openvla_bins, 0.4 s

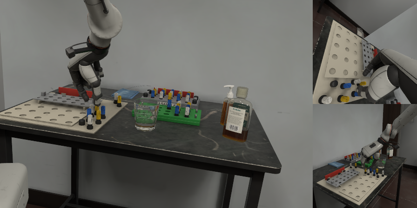R -215 -19 940, 12 87 47, -73 -25 64, 21, tips 21 37 177, 22 96 178, 9 62 105, -14 57 94, -30 55 84. Base. Camera 1078, 9 -96 -27

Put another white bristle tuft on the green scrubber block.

127 133 129 128 128 128 28 128 132 128 128 125 128 128 128 128 128 128 128 128 128 128 128 128 128
